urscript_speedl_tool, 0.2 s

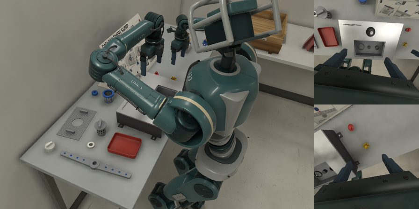R 159 764 1164, 0 100 0, 57 0 82, 88. L 13 645 910, 0 100 0, 55 0 84, 110. Base. Camera 913, 4 69 72, 100 -6 0

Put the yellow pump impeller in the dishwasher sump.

speedl(in_tool([0.035, -0.007, 0.203, -0.01, -0.01, 0.11]), a=5) # right
rq_move(134) # right
speedl(in_tool([0.000, 0.000, 0.000, 0.00, 0.00, 0.00]), a=5) # left
rq_move(0) # left
set_base([0.002, -0.001, 0.00])
